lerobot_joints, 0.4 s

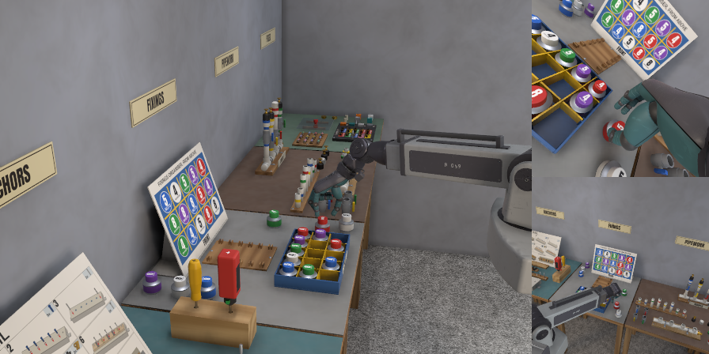R joints 32 82 33 28 -56 -49, 589 -237 888, 0 1 -100, 99 12 0, 36, tips 15 22 122, 24 73 123, 6 73 123, -9 31 78, -18 33 69. Torso joints 657. Base. Camera 428 1379 1639, 20 -91 -36, -98 -21 -1
{"j1.pos": 31.7, "j2.pos": 82.3, "j3.pos": 32.9, "j4.pos": 27.6, "j5.pos": -55.6, "j6.pos": -48.9, "grip.pos": 39, "thumb_x.pos": 14.9, "thumb_y.pos": 21.7, "thumb_z.pos": 121.8, "index_x.pos": 24.4, "index_y.pos": 73.2, "index_z.pos": 123.4, "middle_x.pos": 5.9, "middle_y.pos": 72.9, "middle_z.pos": 122.8, "ring_x.pos": -8.7, "ring_y.pos": 31.4, "ring_z.pos": 77.6, "little_x.pos": -18.4, "little_y.pos": 32.8, "little_z.pos": 69.0, "t1.pos": 657.3, "forward.pos": 0.0, "left.pos": 0.0, "turn_left.pos": 0.0}

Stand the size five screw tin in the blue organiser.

{"j1.pos": 32.4, "j2.pos": 80.8, "j3.pos": 48.9, "j4.pos": 23.3, "j5.pos": -50.4, "j6.pos": -41.3, "grip.pos": 39, "thumb_x.pos": 14.9, "thumb_y.pos": 21.8, "thumb_z.pos": 121.8, "index_x.pos": 24.4, "index_y.pos": 73.3, "index_z.pos": 123.4, "middle_x.pos": 5.9, "middle_y.pos": 72.6, "middle_z.pos": 122.8, "ring_x.pos": -8.5, "ring_y.pos": 31.8, "ring_z.pos": 77.1, "little_x.pos": -17.4, "little_y.pos": 32.8, "little_z.pos": 71.1, "t1.pos": 657.3, "forward.pos": 0.0, "left.pos": -0.1, "turn_left.pos": 0.0}
